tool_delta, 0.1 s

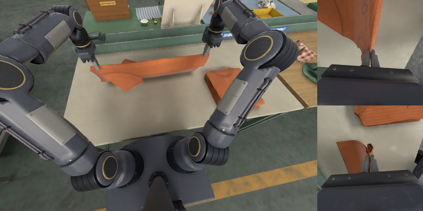R 271 424 573, 0 100 0, 17 0 -99, 3. L -327 425 466, -1 100 0, 18 0 -98, 4. Base. Camera 672, 0 88 48, 100 0 0

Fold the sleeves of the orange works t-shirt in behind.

R500501501500500500497 L500501502500500500497
